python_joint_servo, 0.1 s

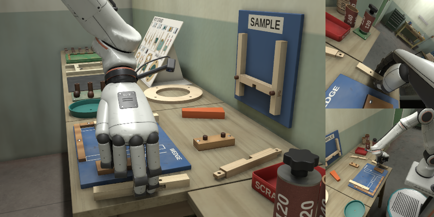R joints -25 23 119 -58 74 121, 490 58 17, -1 0 -100, -3 -100 0, 20, tips 21 44 177, 34 85 178, 9 86 178, -14 57 94, -30 55 84. Torso joints 501. Base. Camera 394 -496 362, 23 91 -33, 97 -26 -2
arm.servo_j([-0.434, 0.394, 2.080, -1.007, 1.293, 2.104])
arm.gripper.move(0.020)
arm.move_thumb(0.021, 0.044, 0.177)
arm.move_index(0.034, 0.085, 0.178)
arm.move_middle(0.009, 0.086, 0.178)
arm.move_ring(-0.014, 0.057, 0.094)
arm.move_little(-0.030, 0.055, 0.084)
torso.move(0.501)
base.move(0.000, 0.000, 0.000)

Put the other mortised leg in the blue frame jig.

arm.servo_j([-0.434, 0.395, 2.080, -1.007, 1.292, 2.105])
arm.gripper.move(0.003)
arm.move_thumb(0.022, 0.059, 0.173)
arm.move_index(0.032, 0.080, 0.176)
arm.move_middle(0.009, 0.077, 0.175)
arm.move_ring(-0.014, 0.057, 0.090)
arm.move_little(-0.030, 0.056, 0.081)
base.move(0.000, 0.000, 0.001)
